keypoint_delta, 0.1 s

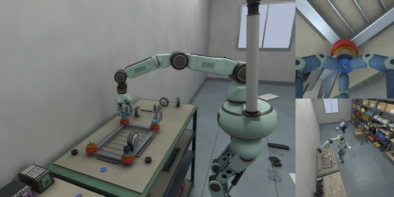R -174 521 1146, -2 100 0, -100 -2 7, 22, tips 0 -19 132, 17 8 132, -17 8 132. Base. Camera 607, -2 34 94, 100 4 0

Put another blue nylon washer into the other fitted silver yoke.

R500504500485500501515500499t500502499i497498499m502499499 B500500500
